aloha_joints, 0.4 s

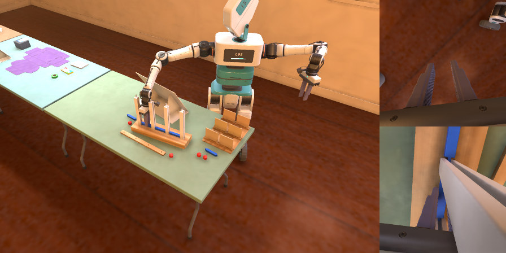R joints 64 75 -88 64 92 -61 100, 424 -625 61, 8 -5 -100, 93 -36 9, 17. L joints 129 67 -114 97 106 -101 141, 429 400 363, 0 0 -100, -92 -39 0, 32. Torso joints 396. Base. Camera 1855 -226 1334, -75 -5 -66, -7 100 1
[2.256, 1.174, -1.991, 1.687, 1.848, -1.760, 2.458, 0.25, 1.124, 1.311, -1.544, 1.120, 1.613, -1.072, 1.750, 0.13, 0.396, 0.000, 0.000, 0.000]

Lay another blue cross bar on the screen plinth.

[2.256, 1.174, -1.991, 1.687, 1.848, -1.760, 2.458, 0.25, 1.123, 1.310, -1.544, 1.119, 1.613, -1.072, 1.750, 0.23, 0.396, 0.000, 0.000, 0.000]
